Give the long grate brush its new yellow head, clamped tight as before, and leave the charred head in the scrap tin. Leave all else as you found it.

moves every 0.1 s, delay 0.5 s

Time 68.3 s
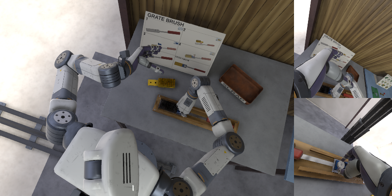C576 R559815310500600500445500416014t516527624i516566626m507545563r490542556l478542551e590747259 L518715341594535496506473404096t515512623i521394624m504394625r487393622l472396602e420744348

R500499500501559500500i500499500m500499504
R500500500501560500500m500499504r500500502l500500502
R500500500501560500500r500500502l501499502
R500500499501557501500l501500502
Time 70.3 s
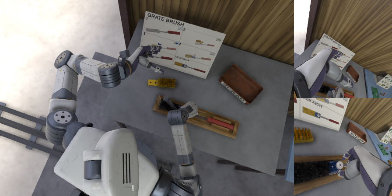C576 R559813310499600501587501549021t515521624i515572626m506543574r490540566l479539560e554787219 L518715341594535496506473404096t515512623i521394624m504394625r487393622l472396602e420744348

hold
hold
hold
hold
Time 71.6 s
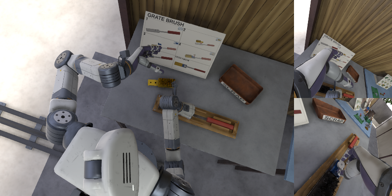C576 R559815311500600500599500487016t515524624i515568625m506543574r490540566l479539560e538789233 L518715341594535496506473404096t515512623i521394624m504394625r487393622l472396602e420744348

R501500499500441500500t501512497i502487496m500500497r500500497
R500500500500440500500t500513497m500500497r500500497l501501497e562477461
R500500500500440501500i501488497m500500497r500500497
R500500499500440501500m500500497r500500497l501501498
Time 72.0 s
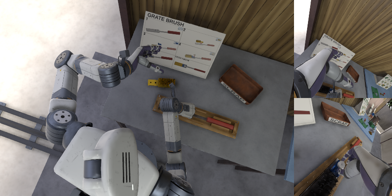C576 R559815311500600500600500505014t515526624i515568625m506543574r490540566l479539560e542789229 L518715341594535496506472404096t515512623i521394624m504394625r487393622l472396602e420744348

R500500499501440501500m500500497r500500497l500500498
R500500499501441502500
R501500500500445502500m500500497r500501497l500500498
R502500500500448501500e538461521
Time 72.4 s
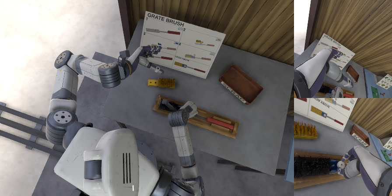C576 R559815311501600499567500574011t517527624i516564625m506543571r490540563l479539556e562784213 L518715341594535496506473404096t515512623i521394624m504394625r487393622l472396602e420744348

R501500500500450501500m500500497l500501498e533461530
R502500500500450501500
R502500501500450501500m500501498r500501499l500501499
R501500501500445501500
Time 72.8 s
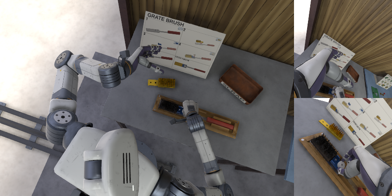C576 R558815310501600499489501599011t515528624i515565625m507543567r490540559l479540553e587767208 L518715341594535496506473404096t515512623i521394624m504394625r487393622l472396602e420744348

R501500501500441501500
R501500501499439501500i502487496m500501500r499501499l500501500e489495555
R500500501499439501500
R500500501499440500500
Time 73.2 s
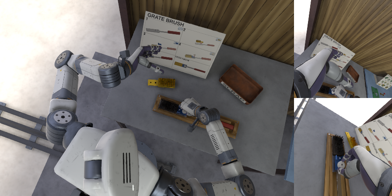C576 R558815310501600500427501568011t516528624i515565625m507543564r490541557l478541551e599753219 L518715341594535496506473404096t515512623i521394624m504394625r487393622l472396602e420744348

R500500501499443500500
R500500501499452499500
R500500501499465499500
R500500501500481500500
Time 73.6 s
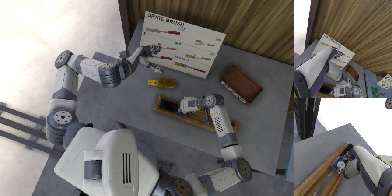C576 R559815310500600501400500495012t516528624i515565625m507545563r490542556l478542551e597752237 L518715341594535496506473404096t515512623i521394624m504394625r487393622l472396602e420744348

R500500501500493500500
hold
hold
R500498501e502496502
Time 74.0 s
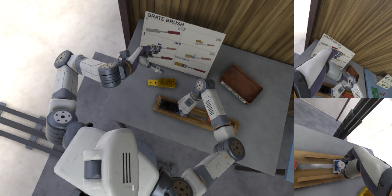C576 R559815310500600500432500427012t516528624i515565625m507545563r490542556l478542551e591749255 L518715341594535496506473404096t515512623i521394624m504394625r487393622l472396602e420744348

R501495501
R501492501
R501490500
R500489500
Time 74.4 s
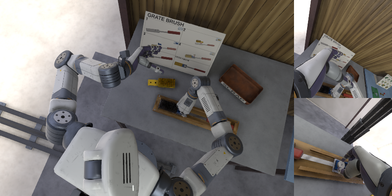C576 R559815310500600500445500416012t516528624i515565625m507545563r490542556l478542551e589749258 L518715341594535496506473404096t515512623i521394624m504394625r487393622l472396602e420744348

R500490500
R500493500
hold
hold
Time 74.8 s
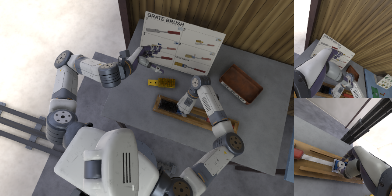C576 R559813310500600500445500416012t516528624i515565625m507545563r490542556l478542551e590747259 L518715341594535496506473404096t515512623i521394624m504394625r487393622l472396602e420744348

hold
hold
R500500500
R501499501500501500500
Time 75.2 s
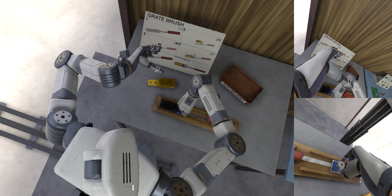C576 R559809311500600500445500416012t515528624i515565625m507545563r490542556l478542551e591746258 L518715341594535496506473404096t515512623i521394624m504394625r487393622l472396602e420744348

R504494506500507500500
R508490514500514500500
R514492526500526500500
R518497534500535500500
R522500539500541500500
R521503539500540500500
R517512530500532500500
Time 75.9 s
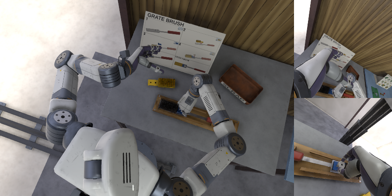C576 R559808311500600500442500418012t515528624i515565625m507545563r490542556l478542551e591746258 L518715341594535496506473404096t515512623i521394624m504394625r487393622l472396602e420744348

R510522519501520499500
R505527509501510499500e492505505
R501526504
R501522501
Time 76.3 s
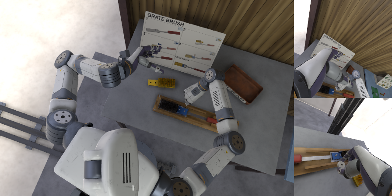C576 R566806324500600499413499451012t515528624i515565625m507545563r490542556l478542551e590745261 L518715341594535496506473404096t515512623i521394624m504394625r487393622l472396602e420744348

R500518500
R500513500
R500510499
hold
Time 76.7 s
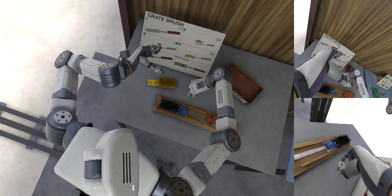C576 R571814333500600499402499482012t515528624i515565625m507545563r490542556l478542551e586747264 L518715341594535496506473404096t515512623i521394624m504394625r487393622l472396602e420744348

R500502500
hold
hold
hold
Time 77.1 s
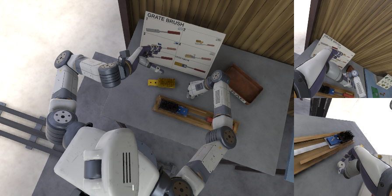C576 R571821333500600499402500482012t515528624i515565625m507545563r490542556l478542551e583749266 L518715341594535496506473404096t515512623i521394624m504394625r487393622l472396602e420744348

Rt500506498i501493498
R500499500t501500500i500499500
R500498500t500498500i500502500
R500496500t500496500i500504500
R500487500t499490500i500511500m500499503r500499502l500499501
R500476500t500489500i500513500m500499506r501497503l501498505
